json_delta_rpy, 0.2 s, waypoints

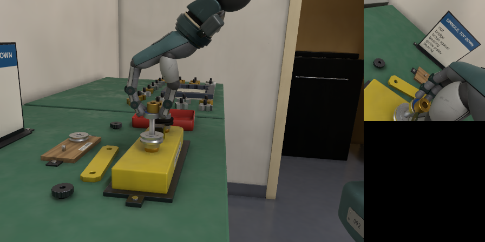R 474 -178 122, 3 -1 -100, 90 -43 3, 24, tips 15 26 125, 24 65 125, 7 65 125. Camera 521 344 245, -19 -95 -26, -98 18 4

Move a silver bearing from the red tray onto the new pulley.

{"arm": {"position": {"x": 0.2, "y": -0.1, "z": 0.5}, "rotation": {"roll": -0.1, "pitch": 0.0, "yaw": 0.0}, "grip": 0.09, "thumb": {"thumb_x": 0.5, "thumb_y": 2.4, "thumb_z": 0.0}, "index": {"index_x": 0.0, "index_y": -1.0, "index_z": 0.0}, "middle": {"middle_x": 0.0, "middle_y": -1.6, "middle_z": 0.0}}}
